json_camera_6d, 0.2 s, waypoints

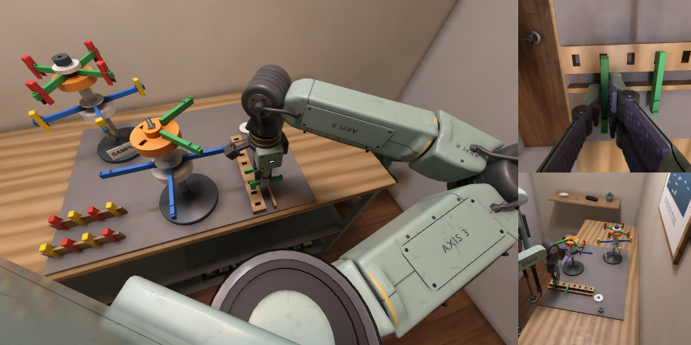R 12 16 545, 0 59 81, -25 -78 57, 7. Base. Camera 537, 0 -59 -81
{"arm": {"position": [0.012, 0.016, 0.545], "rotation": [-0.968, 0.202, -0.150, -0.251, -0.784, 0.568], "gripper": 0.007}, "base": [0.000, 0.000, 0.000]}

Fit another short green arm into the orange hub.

{"arm": {"position": [0.002, -0.011, 0.505], "rotation": [-0.999, 0.039, -0.031, -0.050, -0.806, 0.590], "gripper": 0.000}, "base": [0.000, 0.000, 0.000]}
